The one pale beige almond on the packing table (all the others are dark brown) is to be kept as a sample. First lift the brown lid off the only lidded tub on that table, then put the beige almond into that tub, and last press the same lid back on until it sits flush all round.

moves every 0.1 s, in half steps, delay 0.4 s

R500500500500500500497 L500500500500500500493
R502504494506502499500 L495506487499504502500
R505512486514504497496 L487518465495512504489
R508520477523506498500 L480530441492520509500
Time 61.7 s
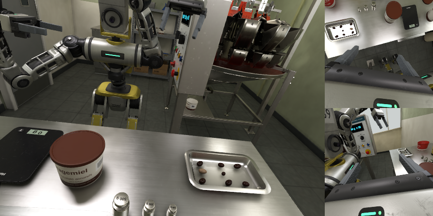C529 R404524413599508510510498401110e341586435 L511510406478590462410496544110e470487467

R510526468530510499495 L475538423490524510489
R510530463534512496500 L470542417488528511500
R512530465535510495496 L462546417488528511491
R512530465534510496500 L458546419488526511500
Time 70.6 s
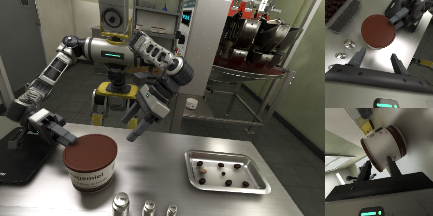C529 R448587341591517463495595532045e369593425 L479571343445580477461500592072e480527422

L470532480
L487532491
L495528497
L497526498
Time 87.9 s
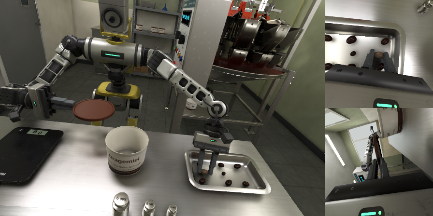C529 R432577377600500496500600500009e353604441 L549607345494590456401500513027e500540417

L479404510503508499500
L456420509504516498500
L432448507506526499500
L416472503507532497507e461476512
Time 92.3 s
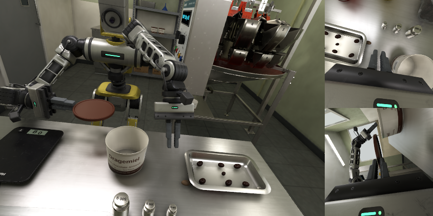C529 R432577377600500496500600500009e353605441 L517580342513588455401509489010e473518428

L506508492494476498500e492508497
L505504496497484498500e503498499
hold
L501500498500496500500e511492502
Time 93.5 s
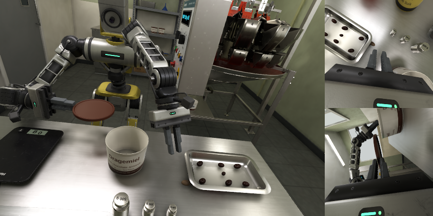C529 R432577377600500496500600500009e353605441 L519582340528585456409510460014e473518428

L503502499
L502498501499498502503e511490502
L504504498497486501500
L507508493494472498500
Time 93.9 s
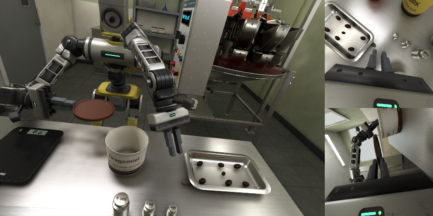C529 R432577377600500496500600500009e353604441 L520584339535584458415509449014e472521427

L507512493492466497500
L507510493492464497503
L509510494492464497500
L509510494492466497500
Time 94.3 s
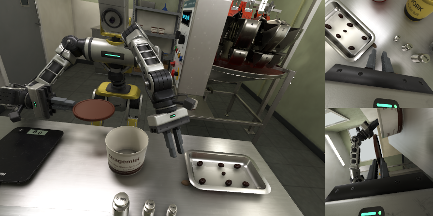C529 R432577377600500496500600500009e353605441 L521584339538583459419508441017e473521426

L509508494492466497500
L509510494492464497503
L509518494494464498500
L509526494494468498500
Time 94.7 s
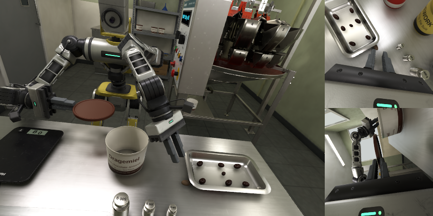C529 R432577377600500496500600500009e353605441 L523586337550580466438505422020e470530423

L505538496494478498500
L501544498496490499500
L500530500
L500510500500500500500
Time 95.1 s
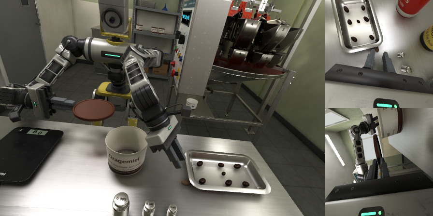C529 R432577377600500496500600500009e353605441 L524589336559577477461502408023e474540419

L500500500
hold
hold
hold
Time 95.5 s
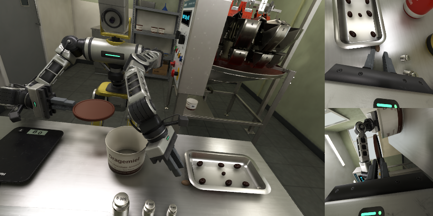C529 R432577377600500496500600500009e353605441 L525597336561576479468500405023e477547418

L507512500
L517526500
L522532500
L518530498
L517524497
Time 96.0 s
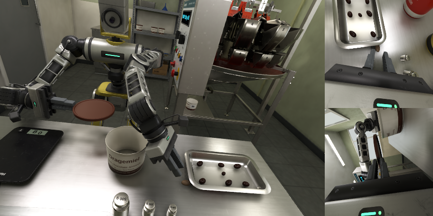C529 R432577377600500496500600500009e353605441 L525597336561576479468500405023e478547417

L516520494
L515520496
L514516497
L507510497
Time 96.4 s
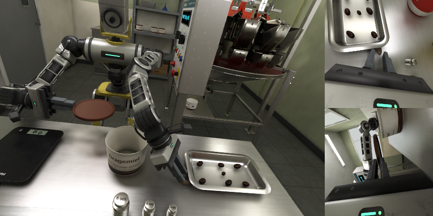C529 R432577377600500496500600500009e353605441 L529603335561577479468500405023e480550417

hold
hold
hold
hold
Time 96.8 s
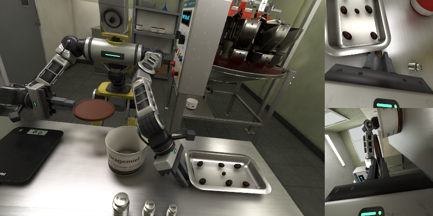C529 R432577377600500496500600500009e353605441 L532607335561577479468500405023e484554416

hold
L498498499
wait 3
L503500499
L504500498500498500497
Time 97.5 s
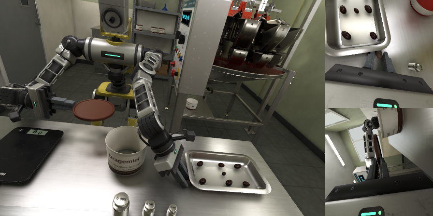C529 R432577377600500496500600500009e353605441 L532607334561577479468500405023e485554416

hold
L503502499500500500497
hold
L500500500500500500497
hold
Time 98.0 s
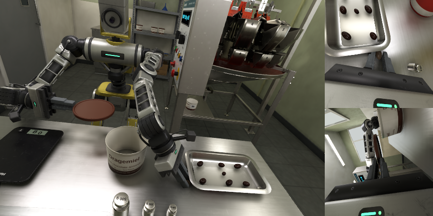C529 R432577377600500496500600500009e353605441 L533607334561576480469500405020e486555416

L499500502
L492498504
L484496506
L481488504
L482478505
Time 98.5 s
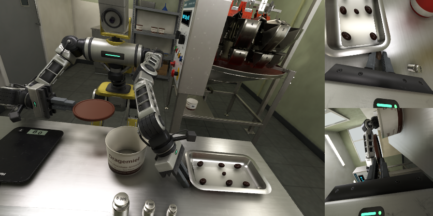C529 R432577377600500496500600500009e353605441 L533607334561576480469500405017e487555416

L487466505
L491456503
L494456501
L497462501
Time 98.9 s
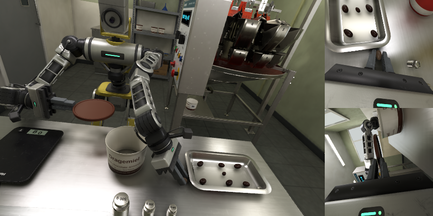C529 R432577377600500496500600500009e353605441 L530605335561576480469500405017e482553416

L499480502
hold
L500500500
hold
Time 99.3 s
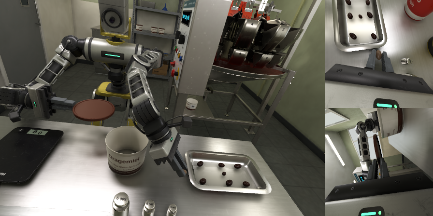C529 R432577377600500496500600500009e353605441 L528596336561576480469500405017e479548417

L499498502502502501500
L492492504505508503500e495476504
L484480506507514507500e488464507
L476468508511520512500
L471464511514526515500
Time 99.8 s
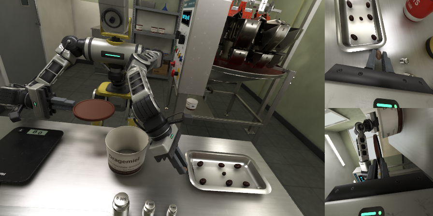C529 R432577377600500496500600500009e353605441 L527594336561576480469500405017e479546417

L469462513516528516500
L468460515516528516500
L470460516516528516500
L469460513516528516500
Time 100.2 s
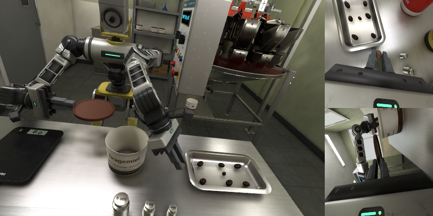C529 R432577377600500496500600500009e353604441 L524590337555581478459503409017e477540419

L467464514516526516500
L462472513516526516500
L456480516516528516500
L451486515516528516500
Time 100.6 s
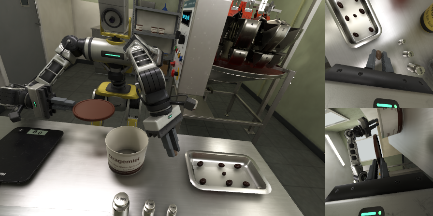C529 R432577377600500496500600500009e353604441 L517582340540589478440507420017e476529422

L447494515516528516500e497506498
L442502514516528516500e493514496
L438506513517528514500
L439508515516526516500
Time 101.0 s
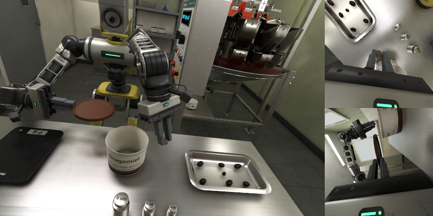C529 R432577377600500496500600500009e353604441 L509575343525595483424508436017e479524423

L440516517516526516500
L439528515514524515500e489526495
L452558511509516508500e472532495
L469586506505508503500
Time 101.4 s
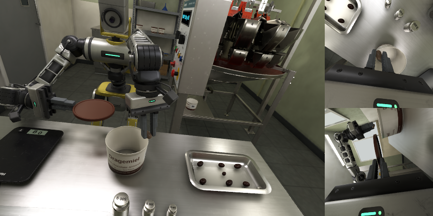C529 R432577377600500496500600500009e353604441 L496575346511599491411506455017e478526423

L483596503
L494590501
L498570499
L500548500497500501512
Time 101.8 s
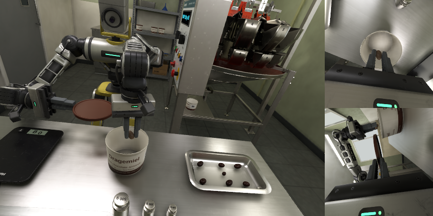C529 R432577377600500496500600500009e353604441 L484582350501600500404501471017e476530421

L500524500
hold
hold
L502498501
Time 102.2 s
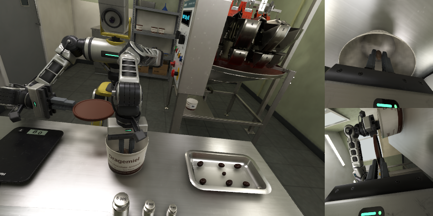C529 R432577377600500496500600500009e353604441 L482601350500600501404500472017e472538421

L502484501500510500500
L500470500500520500500
L498456499500528500500
L500448500500534500500
